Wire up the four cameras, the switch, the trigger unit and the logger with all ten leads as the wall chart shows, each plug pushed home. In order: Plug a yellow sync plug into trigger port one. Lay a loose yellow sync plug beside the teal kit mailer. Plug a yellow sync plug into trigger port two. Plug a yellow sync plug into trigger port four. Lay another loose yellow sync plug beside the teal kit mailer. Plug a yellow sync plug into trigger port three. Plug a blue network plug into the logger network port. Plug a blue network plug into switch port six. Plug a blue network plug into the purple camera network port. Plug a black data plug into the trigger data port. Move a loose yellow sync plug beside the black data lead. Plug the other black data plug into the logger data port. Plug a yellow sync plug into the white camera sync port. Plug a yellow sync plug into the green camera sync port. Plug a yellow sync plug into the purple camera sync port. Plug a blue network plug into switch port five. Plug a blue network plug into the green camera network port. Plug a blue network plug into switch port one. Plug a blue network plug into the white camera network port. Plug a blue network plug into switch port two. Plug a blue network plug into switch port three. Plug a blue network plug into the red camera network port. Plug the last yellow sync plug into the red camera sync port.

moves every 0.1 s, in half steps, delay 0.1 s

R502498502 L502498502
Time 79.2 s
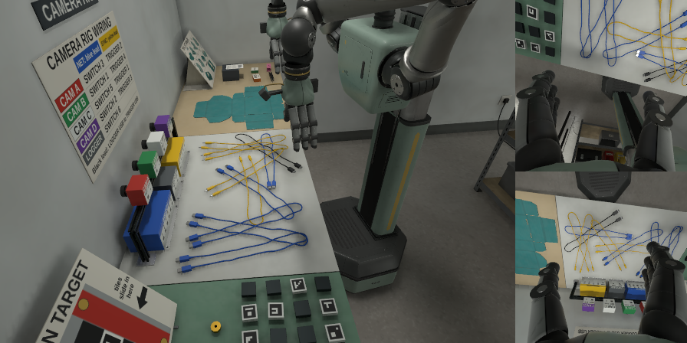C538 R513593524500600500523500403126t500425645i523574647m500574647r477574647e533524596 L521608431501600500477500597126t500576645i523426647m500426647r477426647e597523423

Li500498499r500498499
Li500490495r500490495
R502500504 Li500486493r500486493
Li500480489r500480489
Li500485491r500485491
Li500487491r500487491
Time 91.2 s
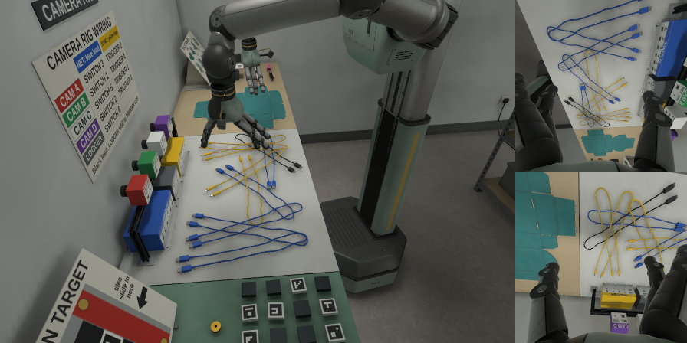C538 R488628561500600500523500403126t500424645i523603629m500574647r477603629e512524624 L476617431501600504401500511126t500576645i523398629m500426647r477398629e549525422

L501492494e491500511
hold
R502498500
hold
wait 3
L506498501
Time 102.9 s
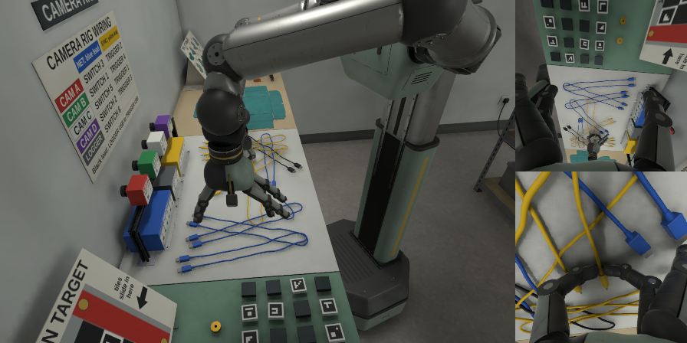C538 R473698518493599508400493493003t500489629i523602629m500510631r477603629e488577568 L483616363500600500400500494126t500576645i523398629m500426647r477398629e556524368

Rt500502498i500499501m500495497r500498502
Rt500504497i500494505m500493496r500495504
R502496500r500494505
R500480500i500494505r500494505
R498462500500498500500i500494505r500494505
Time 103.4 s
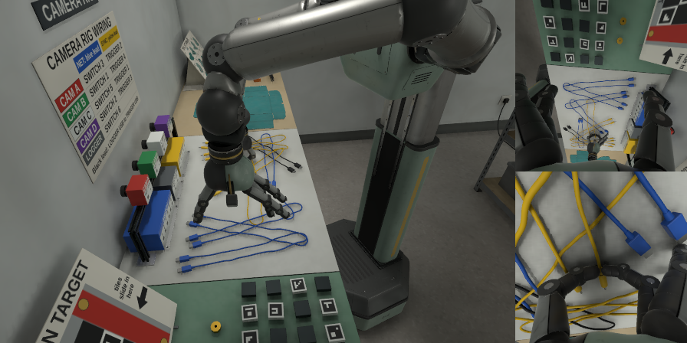C538 R473698518493599508400493493001t500489629i523598633m500508631r477599632e488577568 L483616362500600500400500494126t500576645i523398629m500426647r477398629e556524368

R494458501500490500500t500503498i500494504r500494505
R488460500500482500500i500497502r500495504
R478460499502472500500i500499501r500498501
R468456498500466500500i500497502r500501499e494468499
R464460499500462500500i500498501r500501499e494468499
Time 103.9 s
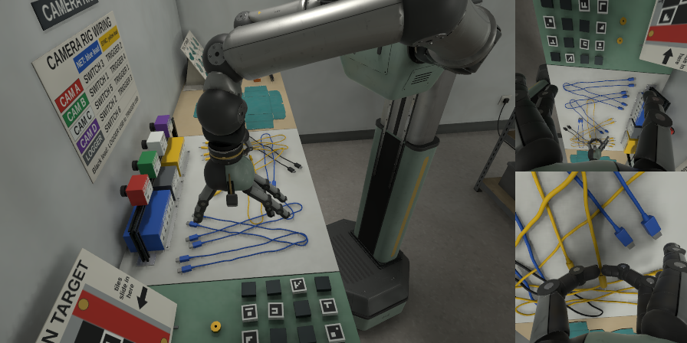C538 R469687518492599507402493480001t500489629i523593637m500508631r477591638e488572571 L483616363500600500400500494126t500576645i523398629m500426647r477398629e556524368

R462468499500462500500i500501499m500495497r500498501e496476499
R466482498502464500500i500499500e495488495
R471490498500464500500e495492491
R472494499500462500500e495492491
R468494498500462500500e495492489
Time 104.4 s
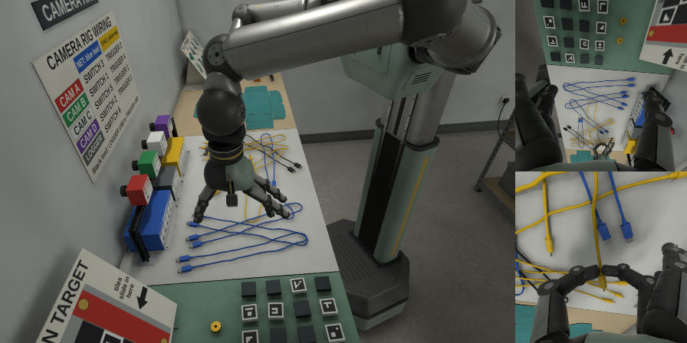C538 R460681517490599505413494451001t500489629i523590639m500508631r477590639e487566571 L483616363500600500400500494126t500576645i523398629m500426647r477398629e556524368

R466498498500462500500e495494489
R466498498500462500500e492492483
R466498500500462500500e494496487
R466498498500464502500e494498485
R468500498500464502500
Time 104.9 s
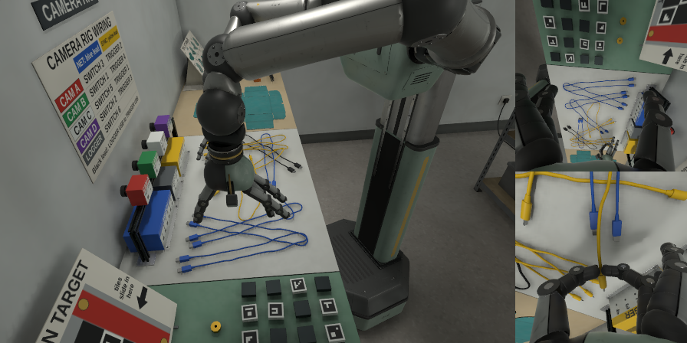C538 R450680517490599501439494421001t500489629i523589639m500508631r477590639e485564569 L483616362500600500400500494126t500576645i523398629m500426647r477398629e556524368

R468498498500462500500
R470500500500462500500
R469504498500462500500
R466510498500462500500e493518477
R464518499500464502500
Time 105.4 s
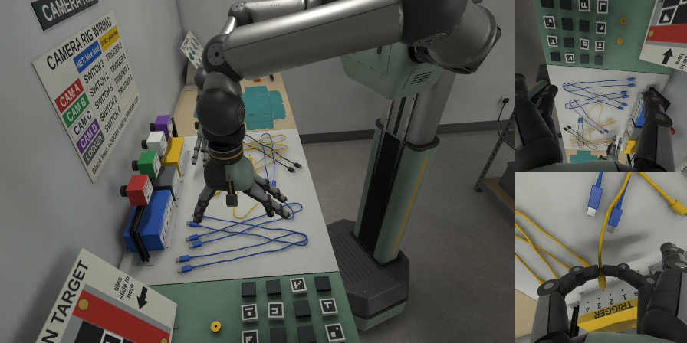C538 R441681516490599498467494406001t500489629i523589639m500508631r477590639e484563565 L483616363500600500400500494126t500576645i523398629m500426647r477398629e556523367

R468520500500466502500
R471518498500470500500
R474520499500480500500
R474524499500490502500
R476522499500496502500
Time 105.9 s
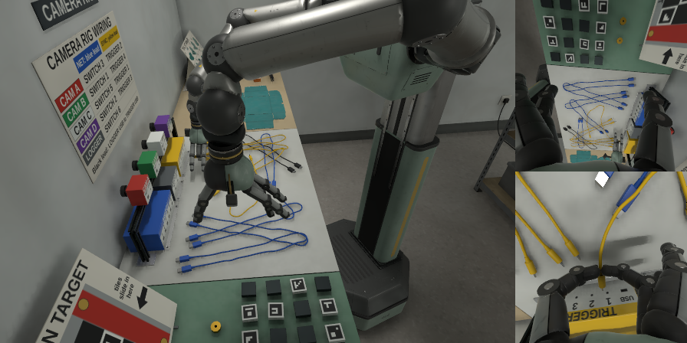C538 R431687516492600495499495400001t500489629i523589639m500508631r477590639e482568558 L483616363500600500400500494126t500576645i523398629m500426647r477398629e556524368

R480518499
R490510499500500500500
hold
R502498502
hold
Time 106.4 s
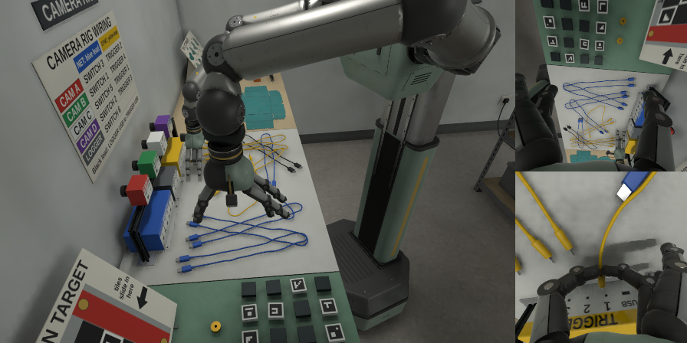C538 R426691515491599495501495400001t500489629i523589639m500508631r477590639e482572552 L483616362500600500400500494126t500576645i523398629m500426647r477398629e556524367

hold
hold
hold
R498496498500496502500
R494496499500492504500
R492496497500492504500
